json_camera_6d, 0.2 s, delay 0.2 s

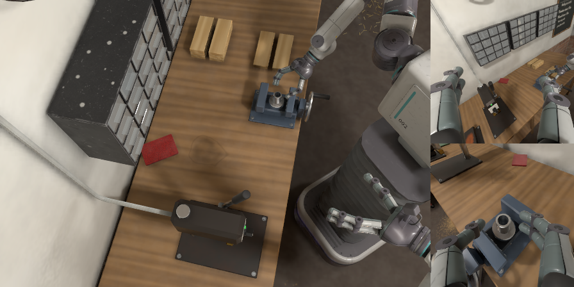R 275 -224 1603, -61 66 43, -56 -75 36, 58, tips 0 -38 146, 12 37 147, -12 37 147. L 312 121 889, -70 -50 51, 71 -51 49, 126, tips 0 75 145, 12 -74 147, -12 -74 147. Camera 1562, -6 -39 -92
{"right": {"position": [0.275, -0.224, 1.603], "rotation": [-0.560, 0.019, -0.828, -0.558, -0.748, 0.360], "gripper": 0.058, "thumb": [0.000, -0.038, 0.146], "index": [0.012, 0.037, 0.147], "middle": [-0.012, 0.037, 0.147]}, "left": {"position": [0.312, 0.121, 0.889], "rotation": [-0.019, -0.705, -0.709, 0.712, -0.507, 0.486], "gripper": 0.126, "thumb": [0.000, 0.075, 0.145], "index": [0.012, -0.074, 0.147], "middle": [-0.012, -0.074, 0.147]}}

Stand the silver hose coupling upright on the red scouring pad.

{"right": {"position": [0.263, -0.202, 1.633], "rotation": [-0.593, -0.033, -0.804, -0.468, -0.799, 0.378], "gripper": 0.033, "thumb": [0.000, -0.019, 0.142], "index": [0.012, 0.023, 0.145], "middle": [-0.012, 0.023, 0.145]}, "left": {"position": [0.310, 0.121, 0.889], "rotation": [-0.020, -0.705, -0.709, 0.712, -0.507, 0.485], "gripper": 0.126, "thumb": [0.000, 0.075, 0.145], "index": [0.012, -0.074, 0.147], "middle": [-0.012, -0.074, 0.147]}}
